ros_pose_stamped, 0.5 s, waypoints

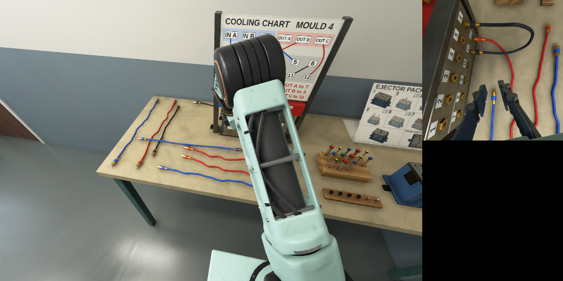R 588 96 107, 14 -38 -91, -94 -34 -1, 30. Base. Head 10 47. Camera -1 149 695, 67 12 -73, 18 -98 0
pose: {position: {x: 0.5881, y: 0.0957, z: 0.1070}, orientation: {x: 0.800, y: -0.562, z: 0.173, w: 0.118}}
gripper: {position: 0.0304}
base: {forward: 0.0000, left: 0.0000, turn_left: 0.000}
head: {pan: 0.179, tilt: 0.818}

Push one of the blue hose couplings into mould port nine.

pose: {position: {x: 0.5883, y: 0.1279, z: 0.0719}, orientation: {x: 0.715, y: -0.666, z: 0.156, w: 0.142}}
base: {forward: -0.0001, left: 0.0000, turn_left: 0.000}
